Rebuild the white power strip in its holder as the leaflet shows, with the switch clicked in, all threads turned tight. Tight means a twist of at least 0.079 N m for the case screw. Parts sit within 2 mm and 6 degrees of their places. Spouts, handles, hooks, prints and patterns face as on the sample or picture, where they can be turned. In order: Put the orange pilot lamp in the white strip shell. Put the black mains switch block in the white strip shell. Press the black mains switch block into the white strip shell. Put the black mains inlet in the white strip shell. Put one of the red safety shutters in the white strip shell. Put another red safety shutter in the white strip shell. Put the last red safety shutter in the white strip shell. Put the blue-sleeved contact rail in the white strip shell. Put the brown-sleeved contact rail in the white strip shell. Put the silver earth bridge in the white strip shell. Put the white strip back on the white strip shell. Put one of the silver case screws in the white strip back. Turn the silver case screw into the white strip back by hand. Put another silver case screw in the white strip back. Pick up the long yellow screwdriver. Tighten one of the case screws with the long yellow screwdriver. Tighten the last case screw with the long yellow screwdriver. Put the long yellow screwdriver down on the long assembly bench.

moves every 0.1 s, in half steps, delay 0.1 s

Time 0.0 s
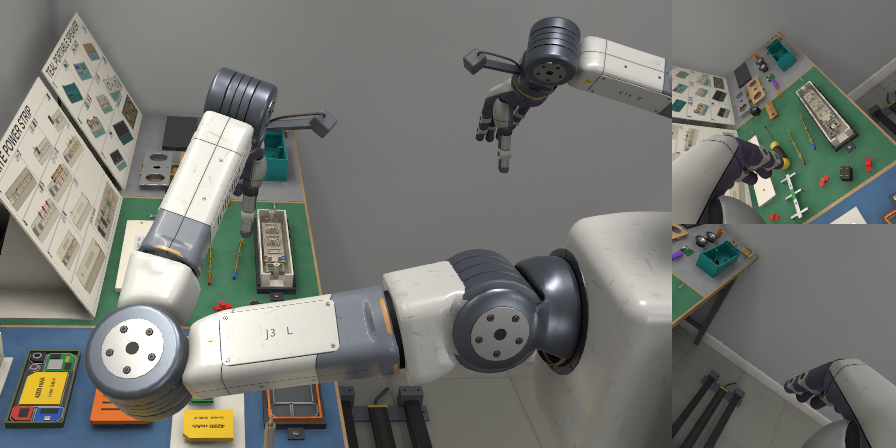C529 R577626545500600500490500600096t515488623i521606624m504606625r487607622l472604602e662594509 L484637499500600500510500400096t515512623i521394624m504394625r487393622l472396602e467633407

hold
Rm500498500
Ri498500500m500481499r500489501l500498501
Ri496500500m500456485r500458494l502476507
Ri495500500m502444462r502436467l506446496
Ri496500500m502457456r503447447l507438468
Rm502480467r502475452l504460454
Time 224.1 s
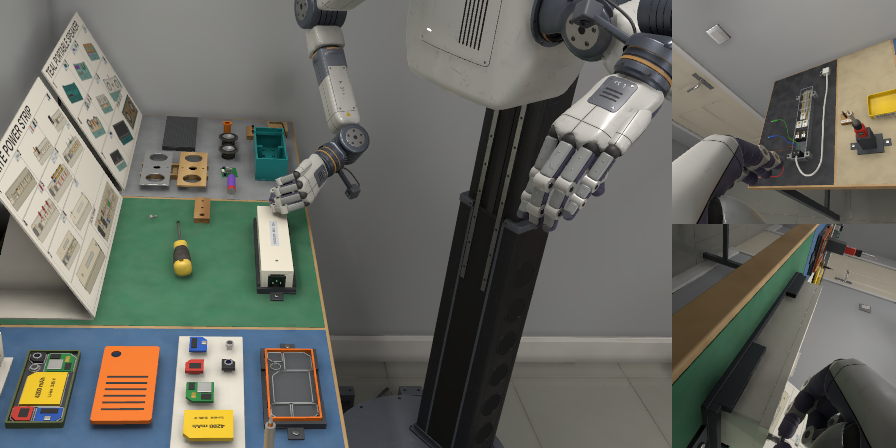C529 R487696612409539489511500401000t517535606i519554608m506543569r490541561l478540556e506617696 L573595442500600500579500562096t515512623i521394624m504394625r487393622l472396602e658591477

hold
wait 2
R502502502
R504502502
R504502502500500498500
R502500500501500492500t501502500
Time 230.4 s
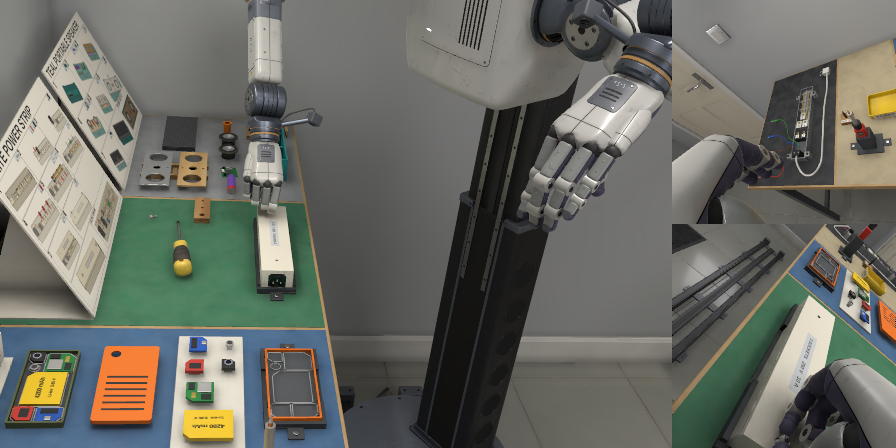C529 R488700613500600500511500401000t518535606i519556608m506543574r491540566l479540559e477589689 L573595442500600500579500562096t515512623i521394624m504394625r487393622l472396602e658591477

Rt501504498i501496498m500500497
Rt500503499m500500497r500500497
Rm500500497r499500497l500500498
Ri500497499m500500497l500501498
Rt500504499m500500497r500500497l501501498
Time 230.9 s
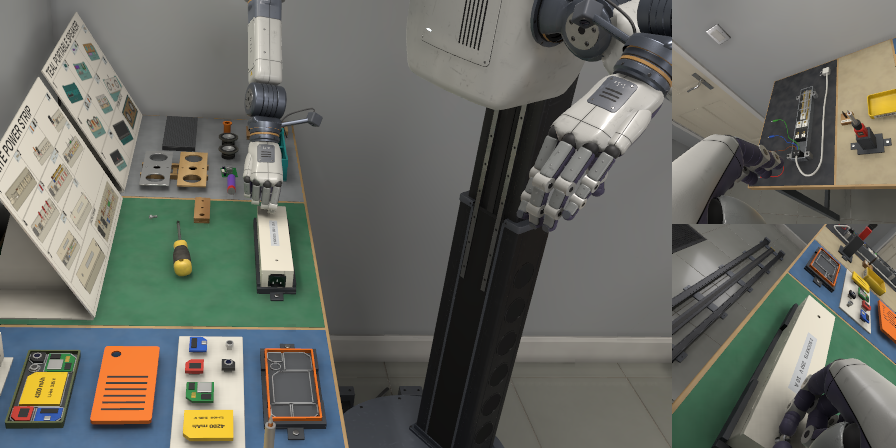C529 R488700613500600500511500401000t518536606i519555607m506543569r490540562l479540556e477589689 L573595442500600500579500562096t515512623i521394624m504394625r487393622l472396602e658591477

Rm500500497r500501497l501501498
hold
R500502500m500501498l500501498
R502502500
R504502502m500501499r500501499
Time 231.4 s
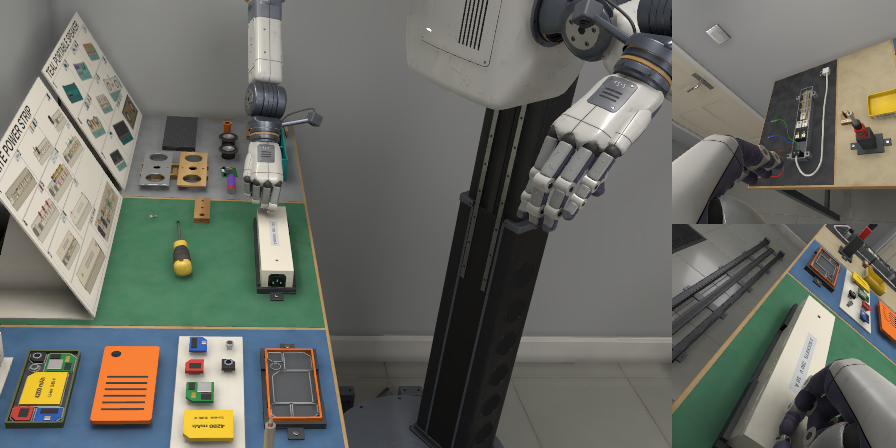C529 R488700613500600500511500401000t517536606i519555607m507544565r490541558l479541553e477590689 L573595442500600500579500562096t515512623i521394624m504394625r487393622l472396602e658591477

Rt500503499i500498499
Rt500501500i500499500
Rt500499500i500501500r500499501
Rt501496501i500503500m500499501
Rt500494501i499505500
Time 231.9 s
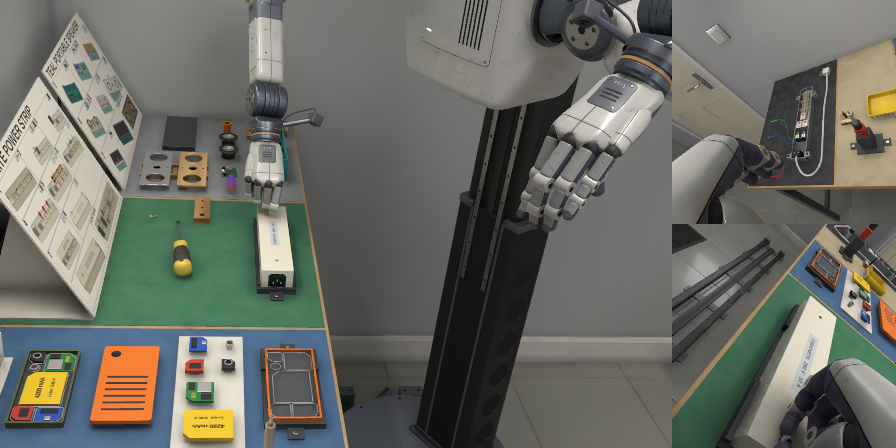C529 R489700613500600500511500401001t517535606i519557607m507544565r490541558l479542552e478590689 L573595442500600500579500562096t515512623i521394624m504394625r487393622l472396602e658591477

Rt501493501i499508500m500499504r500500502l500498503
Rt500496500i499508500m500500506r500500502l500499503
Rm500500506r500501504l500499504
Rt500501500i500501501m500500505r500500504l500500503
hold
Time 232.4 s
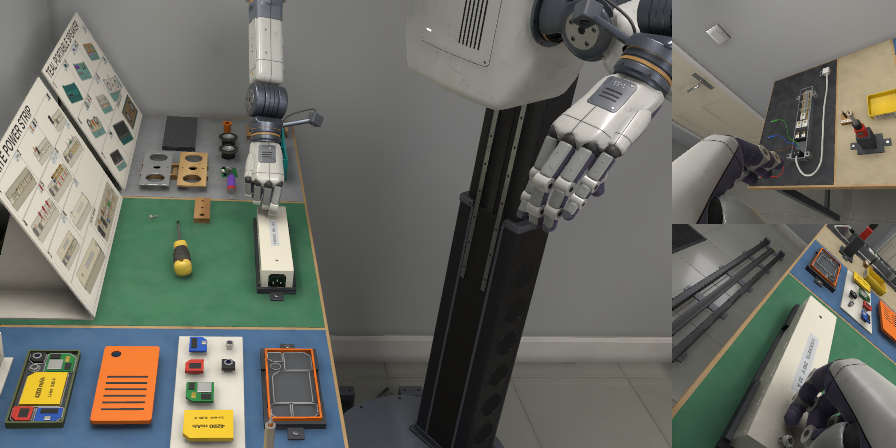C529 R489701613500600500511500401010t518529607i518565607m507543572r490541562l478540556e478590689 L573595442500600500579500562096t515512623i521394624m504394625r487393622l472396602e658591477

Ri500498501m500500502l500500502
R500494500r500500502
R500486500
Rl500499501
R500494500
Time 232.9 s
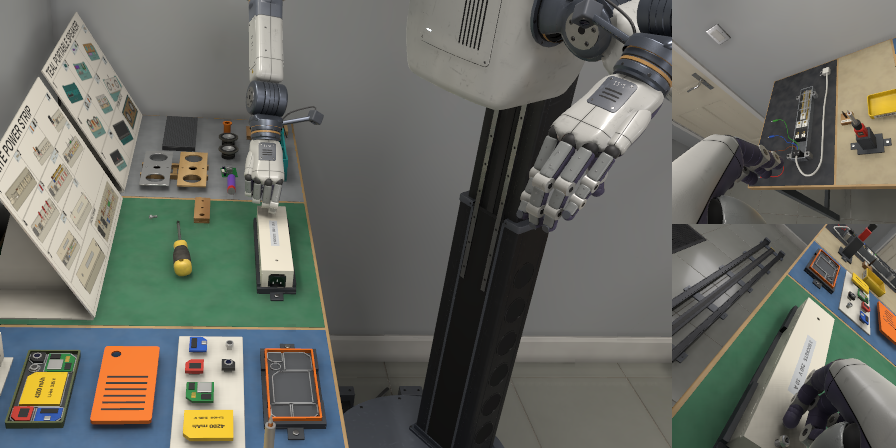C529 R489699613500600500511500401008t518530607i518563608m507543574r490541565l478540558e478588689 L573595442500600500579500562096t515512623i521394624m504394625r487393622l472396602e658591477

hold
Rl501500501
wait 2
R498504498
R498508498
R498510496
R498508498
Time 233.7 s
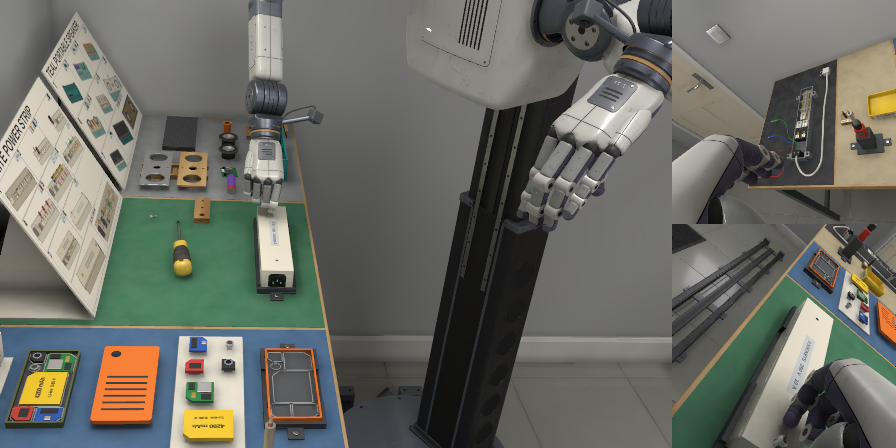C529 R488700613500600500511500401008t518530607i518563608m507543574r490541566l479539560e477589689 L573595442500600500579500562096t515512623i521394624m504394625r487393622l472396602e658591477

hold
R500502500
hold
Rt500505500i501495500
hold
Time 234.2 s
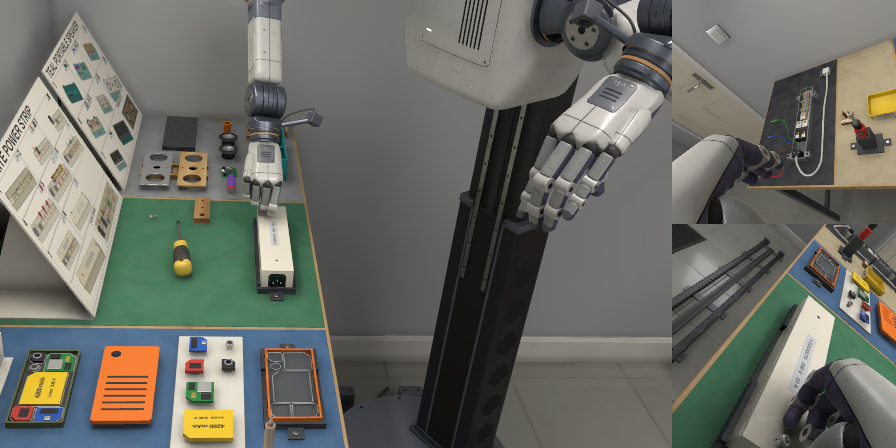C529 R488700612500600500511500401008t518530607i518563608m507543574r490541566l479539560e477590688 L573595442500600500579500562096t515512623i521394624m504394625r487393622l472396602e658591477

Ri501495500
Ri500495500
Rt500502500i500495500
Rt500497500i500495500
Rt500499499i500499499
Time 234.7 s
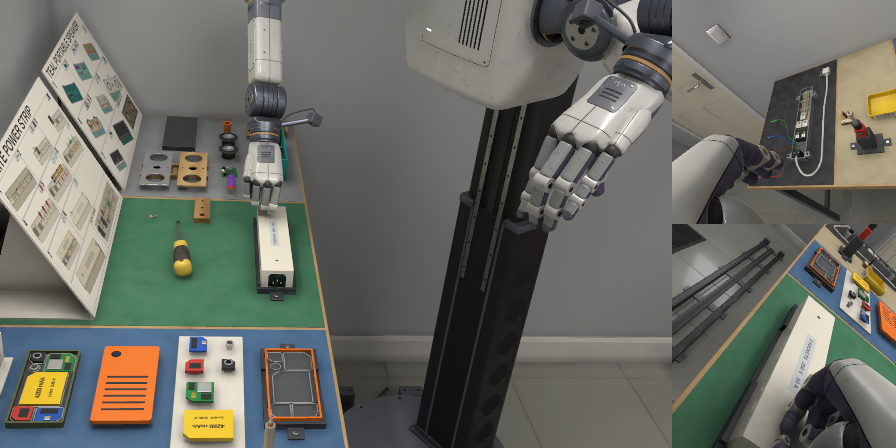C529 R488700612500600500511500401000t517535607i519556608m507543574r490541566l479539560e477590688 L573595442500600500579500562096t515512623i521394624m504394625r487393622l472396602e658591477

Rt501502497i501498497m500500498r500500498l500500498
Rt501505497m500500497r500500497
Ri500497499l500500497
Rt500503499i500497500m500500497r500500497
Rm500500497r499500497l501500498
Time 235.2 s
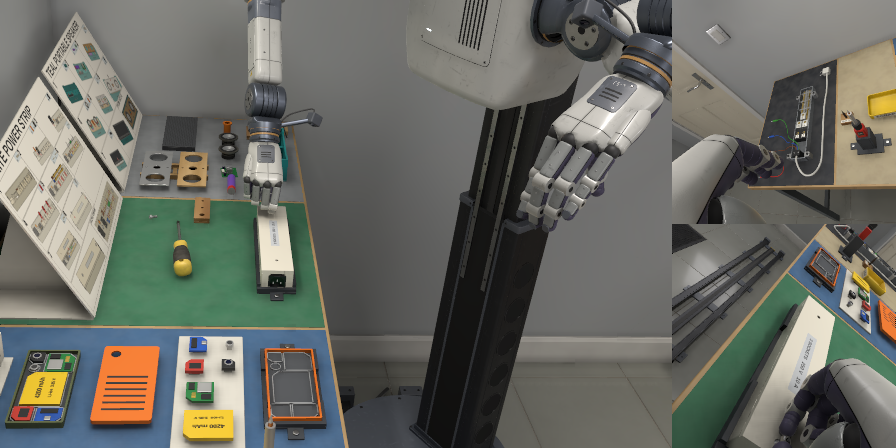C529 R488700612500600500511500401000t518535605i519555607m507543571r491541563l479539557e477590688 L573595442500600500579500562096t515512623i521394624m504394625r487393622l472396602e658591477

Ri501496499m500500497l501501498
Rt500504499m500500497r500500497l500501498
R500502502t500503500i501497499m500500497r500501498l500500498
Rt500502500i500498499m500501499l500501499
R502502504r500501500
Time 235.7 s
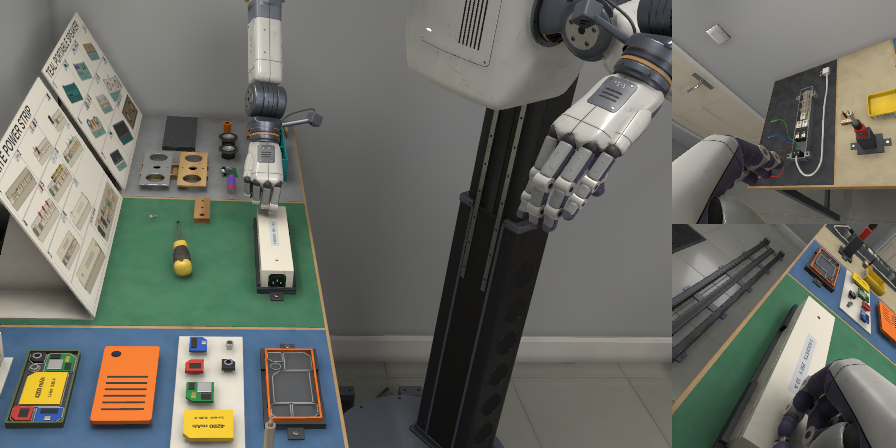C529 R488700612500600500511500401000t518535606i519554608m507543566r490541559l479540554e477590689 L573595442500600500579500562096t515512623i521394624m504394625r487393622l472396602e658591477

Rm500500501r500500501
Rt500501499i500499499l500499500
Rt500501500i501500500m500500499r500500499l500499500
Rt500498500i500502500m500500499r500500499
Rt500496500i500504500
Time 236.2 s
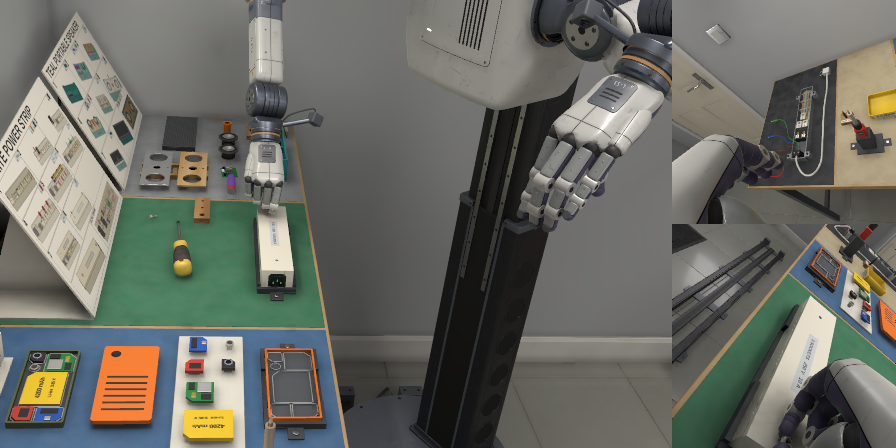C529 R489700613500600500511500401000t517535606i519554608m507544567r490541560l478540554e478590689 L573595442500600500579500562096t515512623i521394624m504394625r487393622l472396602e658591477

Rt500493501i499510500m500499502r500500502l500500501
Ri498510500m500500505r500499504l500500502
Rt500499500i498509500m500500506r500499504
Ri498505500m499500505r500499505l500500502
Rt500502499m499500503r500500502
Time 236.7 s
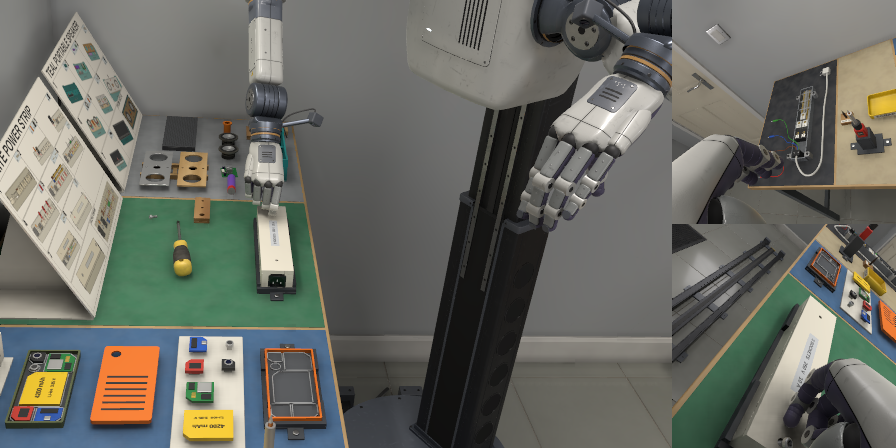C529 R489701613500600500511500401011t517529607i517566607m507543571r490540563l478540556e478590689 L573595442500600500579500562096t515512623i521394624m504394625r487393622l472396602e658591477

Ri499501501m500500502r500500502l500500502
R500496500i499502500r500500501l501499503
R500488500t500503499i500498500m500500499r499500500l501499502
R500486500t501504499i501496499m500500497r500500497l501500498
R500490500
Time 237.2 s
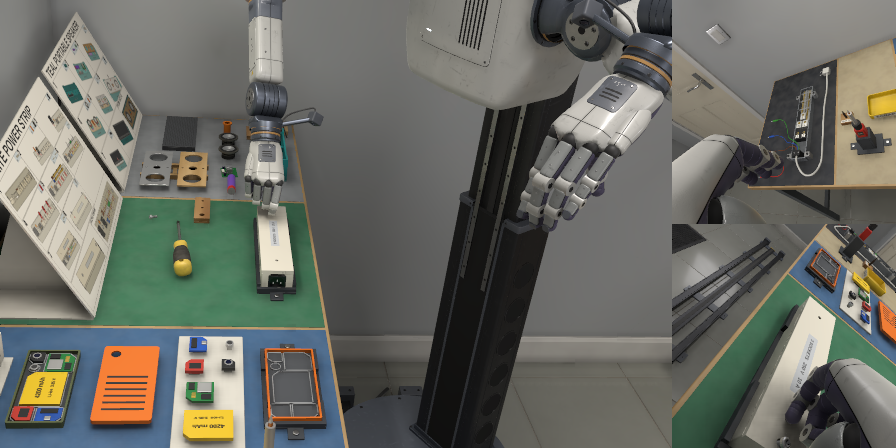C529 R489700613500600500511500401010t517530606i517568607m506543574r490540565l479539559e478589689 L573595442500600500579500562096t515512623i521394624m504394625r487393622l472396602e658591477

Rt500499501i500498501m500500502r500500502l500500501
Rt500499500i500499500m500500502r500500502
Rt499496501i499501501m500500503r500500503
Rt500498500i500499500
R500502500
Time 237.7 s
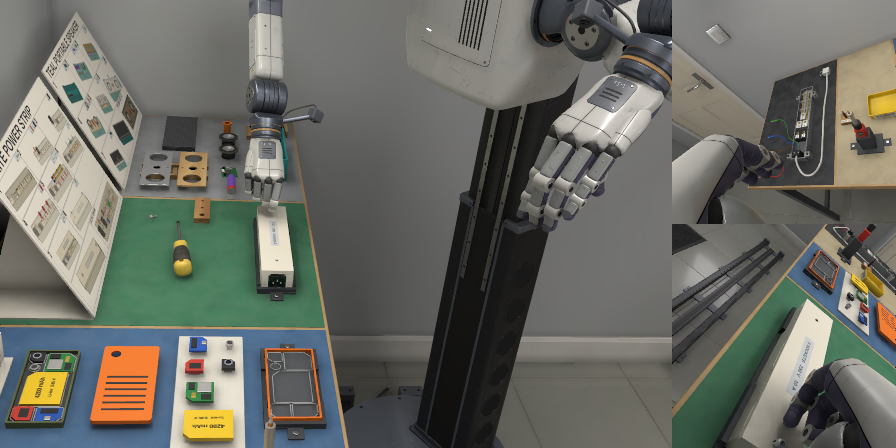C529 R489698613500600500511500401007t518532606i518564607m506543573r490540565l479539559e478588689 L573595442500600500579500562096t515512623i521394624m504394625r487393622l472396602e658591477

R498506500i500499500
R498510500
R498512502
hold
hold
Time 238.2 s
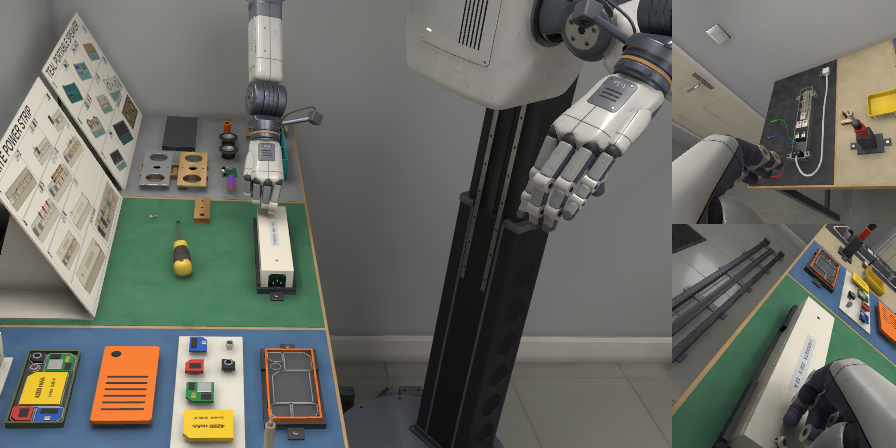C529 R488700613500600500511500401008t518530606i518564608m506543574r490540566l479539559e478589689 L573595442500600500579500562096t515512623i521394624m504394625r487393622l472396602e658591477

R500500500
Rt500505500i501495500
hold
Ri501495500
Ri501495500
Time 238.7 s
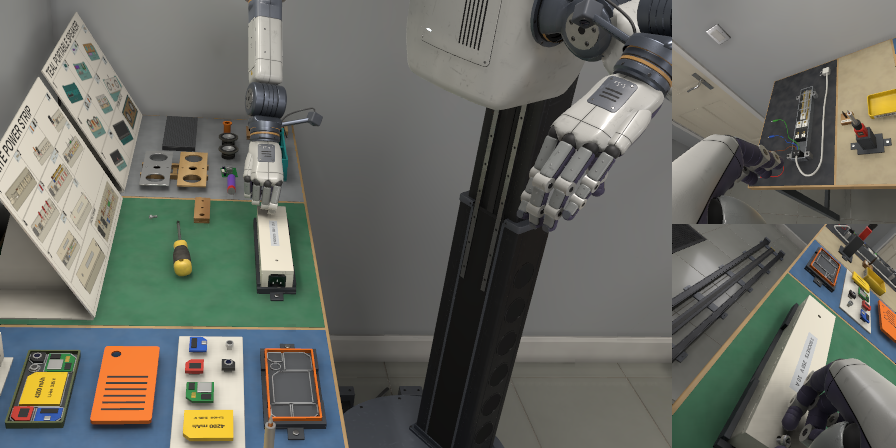C529 R488700613500600500511500401002t518534606i519559608m506543574r490540566l479539559e478589689 L573595442500600500579500562096t515512623i521394624m504394625r487393622l472396602e658591477

Rt500501500i500495500
Rt500501500i500495500
Rt500498499i500499499
Rt500501498i500498498m500500498r500500499l500500499
Rt500503498m500500497r500500497l501500497
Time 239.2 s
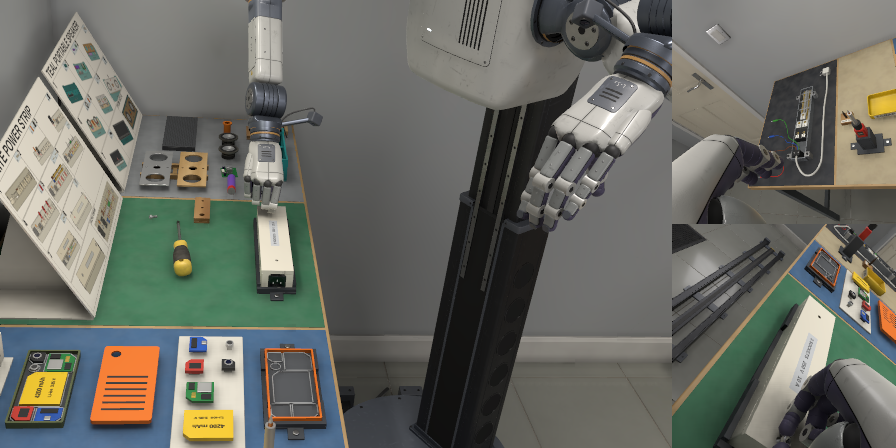C529 R488700613500600500511500401000t518534606i519555608m506543574r490540566l479539559e478589689 L573595442500600500579500562096t515512623i521394624m504394625r487393622l472396602e658591477

Ri500497499m500500497
Rm500500497r500500497
Rt500503499m500500497r500500497l500500498
Ri501496499m500500497l500500498
Rm500500497r500500497l500500498
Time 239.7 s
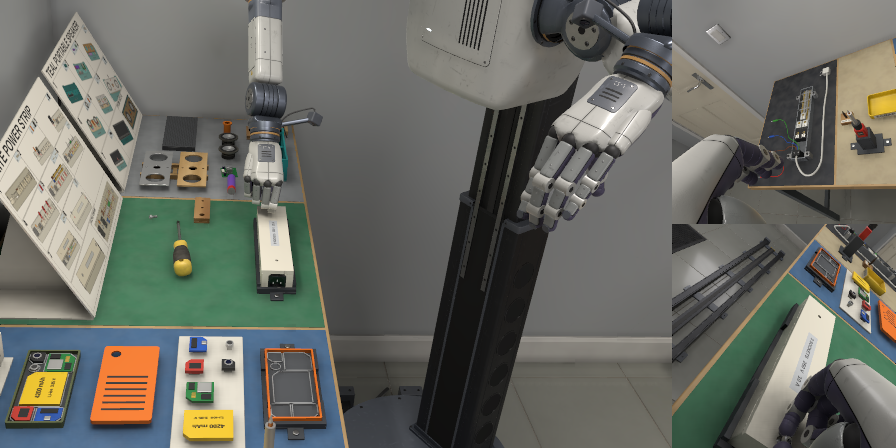C529 R488700613500600500511500401000t517535606i519555608m507543570r490540562l479539556e478589689 L573595442500600500579500562096t515512623i521394624m504394625r487393622l472396602e658591477

Ri501497499m500500497l500501498
R500502500t500502500i500498499m500501498r500501499
Rm500501500r499502500
R502502498l500500501
Ri500499499m500500501r500501500
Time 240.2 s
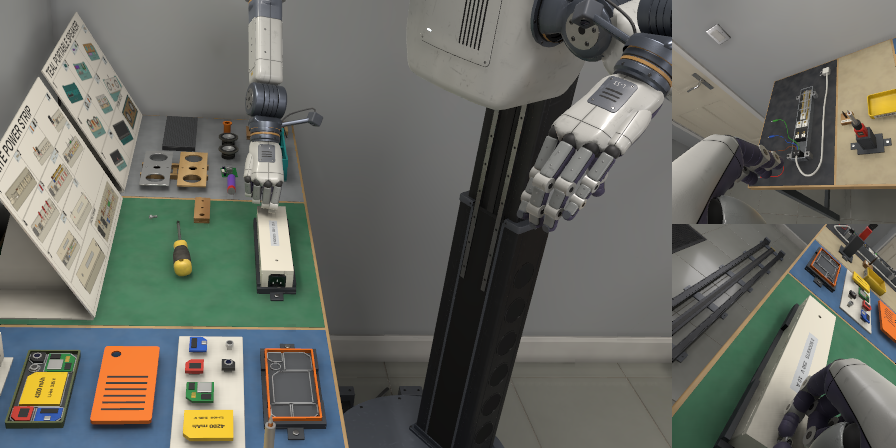C529 R488700613500600500511500401000t517535606i519554608m507544566r490541560l479540553e478589689 L573595442500600500579500562096t515512623i521394624m504394625r487393622l472396602e658591477

Rt500501500i500499500m500499500r500499500l501500500
Rt500499500i500501500m500500499r501499500l500500499
Rt500496500i500503500m500500499
Rt500494499i500506500
Rt500493501i499510500m500499503r500500502l500500502
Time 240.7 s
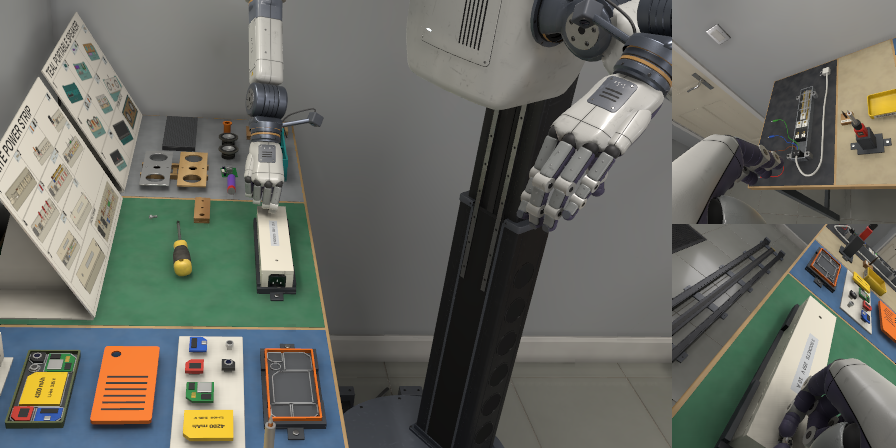C529 R489700613500600500511500401002t517533606i519556607m507544566r491540560l478540553e478590689 L573595442500600500579500562096t515512623i521394624m504394625r487393622l472396602e658591477

Rt500498500i498510500m500500506r499500503
Ri498508500r499500504
Ri499505501m500500505l500500502
Rr500500502
Rr500500502l500500502
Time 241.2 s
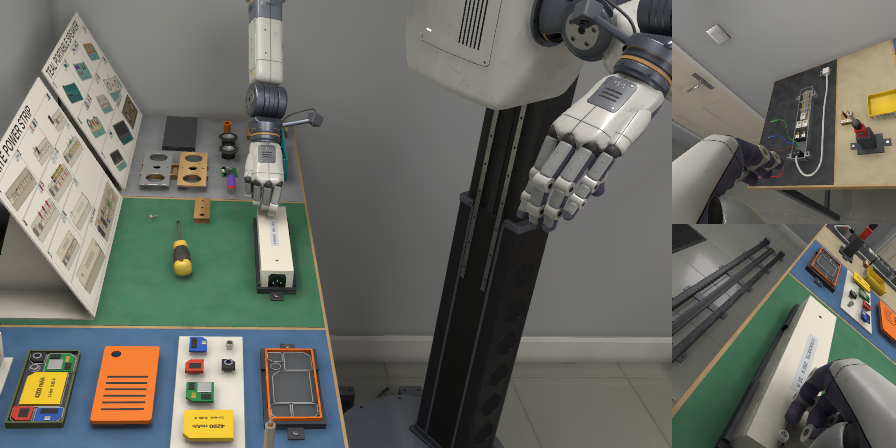C529 R489701613500600500511500401010t517530606i517567607m507544572r490540564l478540556e478590689 L573595442500600500579500562096t515512623i521394624m504394625r487393622l472396602e658591477

R500492500i500500501r500500502
R500486500i500499501l500500502
R500486500i500497500
Rl501500501
Ri500497499
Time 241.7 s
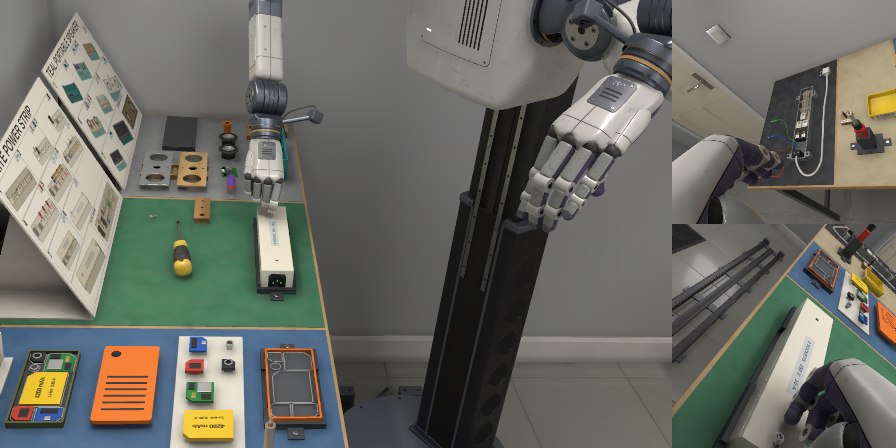C529 R489698613500600500511500401010t517530606i517566608m507543574r490540566l478540559e478588689 L573595442500600500579500562096t515512623i521394624m504394625r487393622l472396602e658591477

Rl501499501
Ri500499500
R498502500
R500506498
R502508498
R502510498
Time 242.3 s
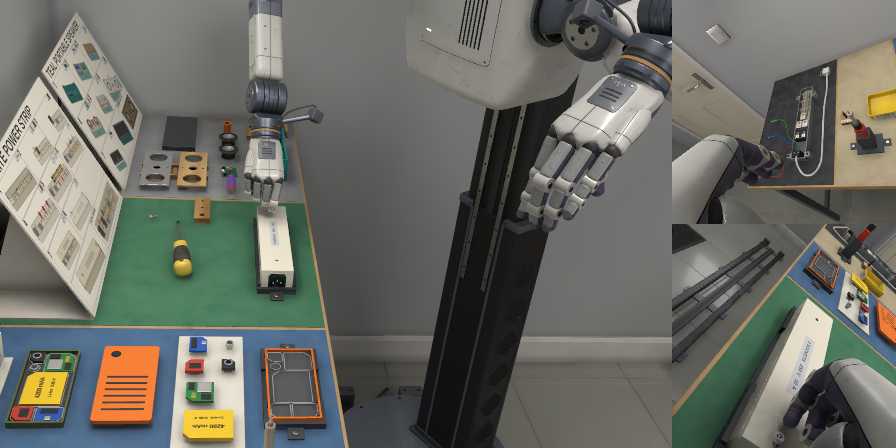C529 R489699613500600500511500401008t517530606i518564608m507543574r490540566l479539560e478589689 L573595442500600500579500562096t515512623i521394624m504394625r487393622l472396602e658591477

R502510500
hold
hold
hold
Rt501505500i501495500
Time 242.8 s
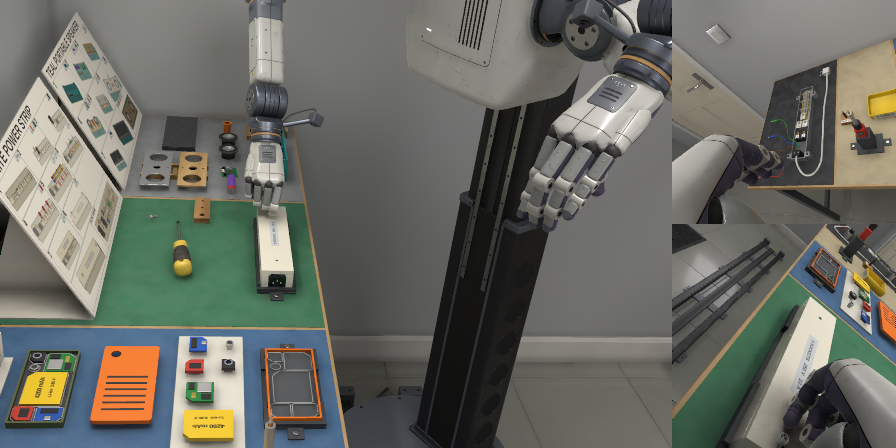C529 R489700612500600500511500401008t517530606i518564608m507543574r490540566l479539560e478590689 L573595442500600500579500562096t515512623i521394624m504394625r487393622l472396602e658591477

hold
hold
Rt500502500i500495500
Ri500495500
Rt499497500i500495500
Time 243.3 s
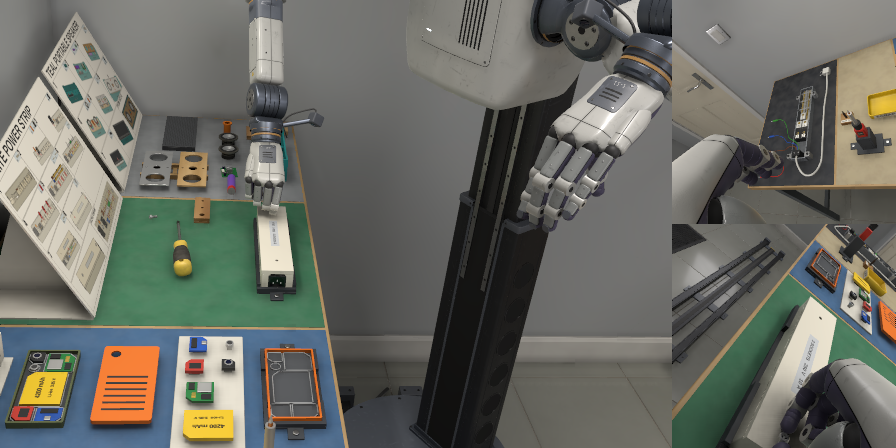C529 R489700613500600500511500401000t518535606i518557608m507543574r490540566l479539560e478590689 L573595442500600500579500562096t515512623i521394624m504394625r487393622l472396602e658591477

Rt500498500i500500499
Rt500502499i500499499m500500499r500500498l500500499
Rt501504498i501498498m500500497r500500497l500500497
Rt501504498l501500497
Ri500497499m500500497r500500497
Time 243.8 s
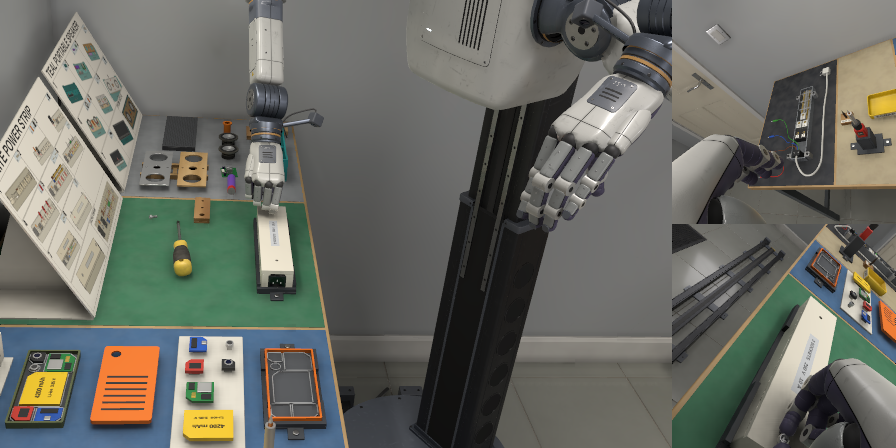C529 R489701613500600500511500401000t518535605i519555607m507543571r490540564l479539557e478590689 L573595442500600500579500562096t515512623i521394624m504394625r487393622l472396602e658591477

Ri500497499m500500497r500500497l501501498
Rt500503500m500500497l500500498
Ri501496499m500500497r500500497l500500498
Ri501497499m500500497l500500498
Rt500502499i500498499m500501498r500501498
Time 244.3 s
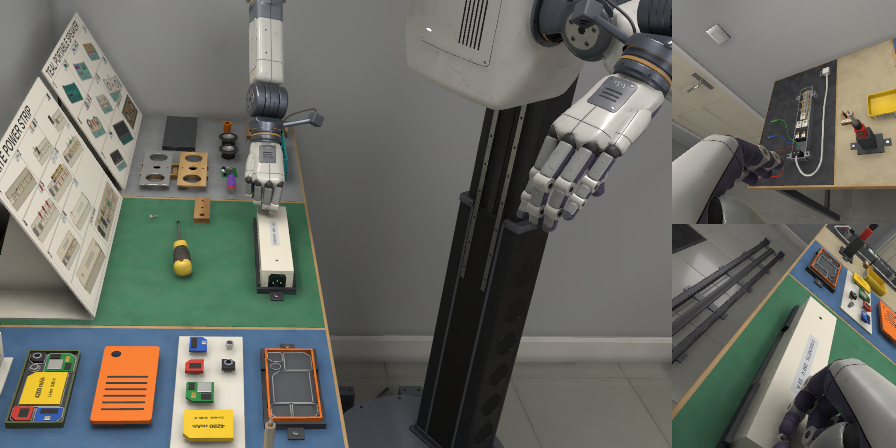C529 R489700613500600500511500401000t518535606i519554607m507543568r490540560l479539555e478590689 L573595442500600500579500562096t515512623i521394624m504394625r487393622l472396602e658591477

Rm500501500r500502499l500501500
R498502502r500501500
Rr500501501
R496502502
Rt500501500i500499500
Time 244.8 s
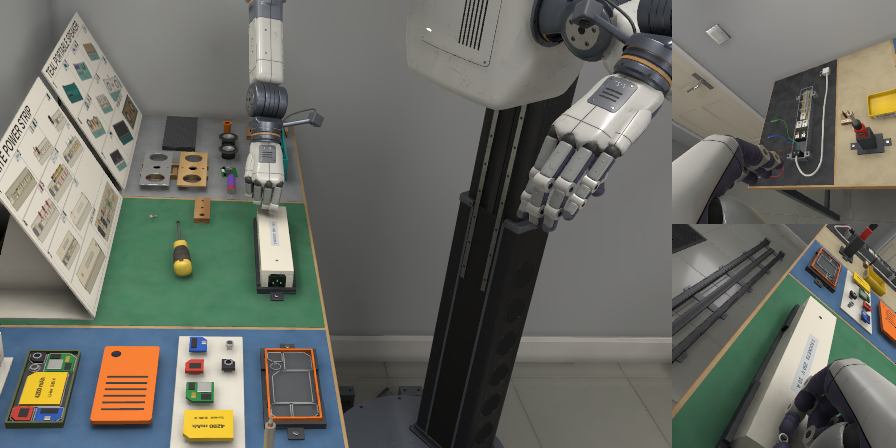C529 R489701613500600500511500401000t518535606i519555607m507544567r490542560l478540554e478590689 L573595442500600500579500562096t515512623i521394624m504394625r487393622l472396602e658591477

Rt500500501i500500501r500500499
Rt500498500i500502500
Rt500496500i499505500
Rt500494500i499509500m500500502r500499501l500499501
Ri499509501m500499503r500499504l500500502
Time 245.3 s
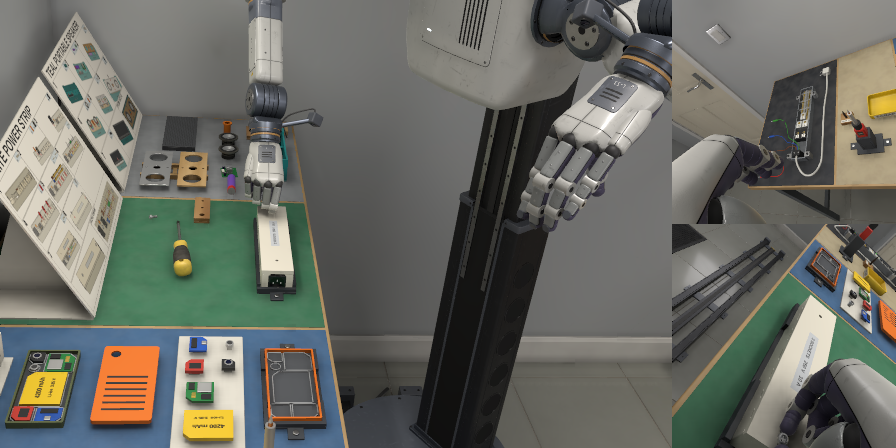C529 R488701613500600500511500401005t518531606i518559607m507544567r490541559l478540554e478590689 L573595442500600500579500562096t515512623i521394624m504394625r487393622l472396602e658591477

Ri499508501m500499504r500499505l500500502
Rt500501500i499506501m499499505l500500502
Rl500500502
Rr500500502
R500496500i499501501m500501501l500500502
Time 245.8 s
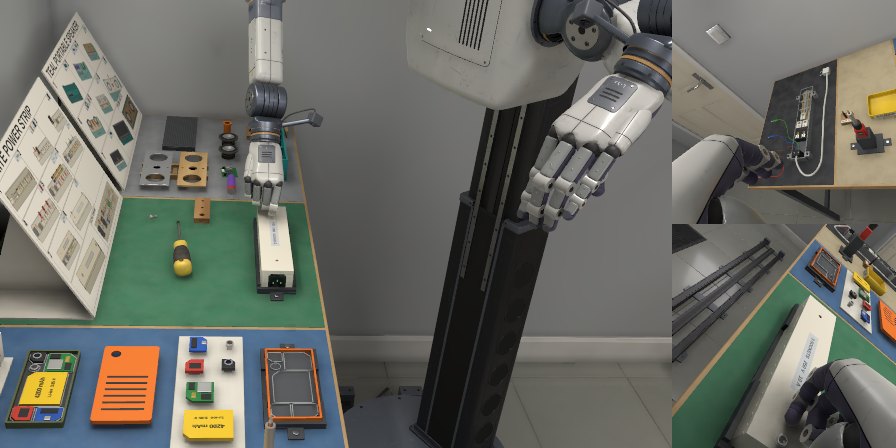C529 R488701613500600500511500401010t517530606i518566607m506543573r490540564l478540557e478590689 L573595442500600500579500562096t515512623i521394624m504394625r487393622l472396602e658591477

R500488500l501499502
R500486498i500499501
Ri500497500m500500501
R502496500
Ri500497499
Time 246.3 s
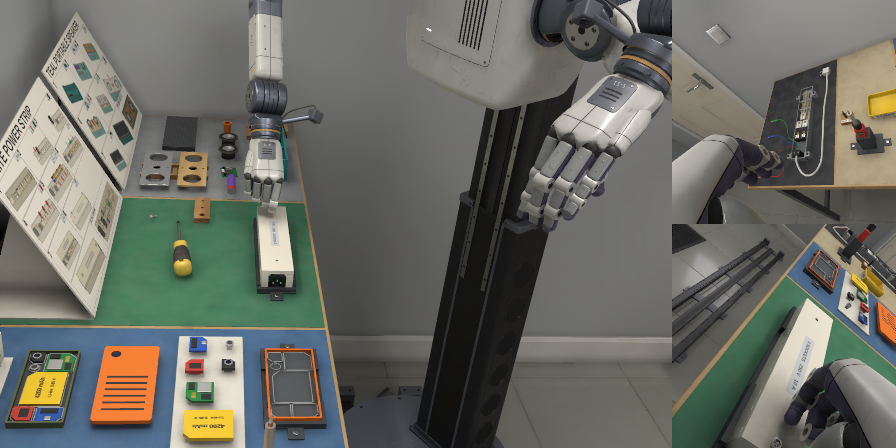C529 R488699613500600500511500401010t517530606i517566608m506544574r491540566l479539559e478588689 L573595442500600500579500562096t515512623i521394624m504394625r487393622l472396602e658591477

hold
hold
R500504500
R500508502
R500508502
R500506502
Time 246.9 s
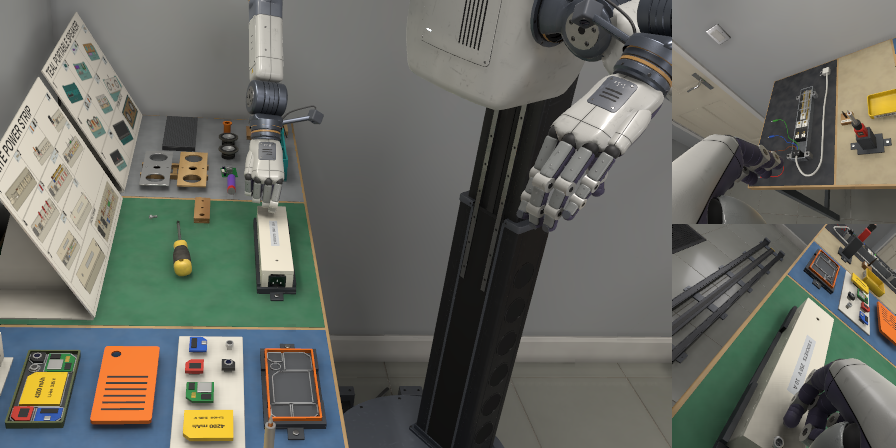C529 R489699613500600500511500401008t517530606i518564608m506543574r491540566l479539559e478588689 L573595442500600500579500562096t515512623i521394624m504394625r487393622l472396602e658591477

hold
hold
R500500500
Rt500504500i501495500
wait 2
Rt500502500i500495500
